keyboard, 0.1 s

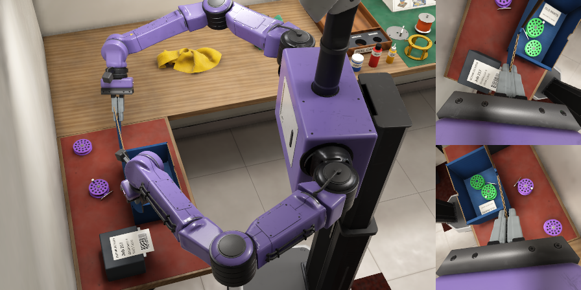R -279 1227 1180, 2 80 -60, -100 -1 -4, 6. L -188 1225 872, -18 94 28, 85 1 52, 2. Base. Camera 1429, 2 75 66, 100 -3 0

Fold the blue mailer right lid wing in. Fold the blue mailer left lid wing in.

R> d4 e4 x6 L> d3 w2 q4 x1
